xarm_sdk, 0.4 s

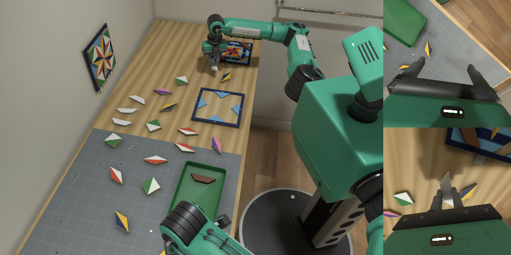R 277 -690 67, 0 1 -100, -100 4 0, 24. L 610 227 211, 0 0 -100, 0 100 0, 110. Base. Camera 645 460 975, -14 -64 -76, -97 22 -1
right.set_servo_cartesian([277.2, -689.7, 67.5, -179.8, 0.6, -92.2])
right.set_gripper_position(186)
left.set_servo_cartesian([609.5, 227.1, 211.0, 179.9, -0.2, -180.0])
left.set_gripper_position(850)
base.move(0.0, 0.0, 0.0)

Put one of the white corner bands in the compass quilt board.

right.set_servo_cartesian([215.5, -711.4, 68.6, -179.6, 0.3, -55.2])
right.set_gripper_position(0)
left.set_servo_cartesian([609.4, 227.1, 211.4, 180.0, -0.2, -180.0])
base.move(-0.1, -0.1, 0.0)
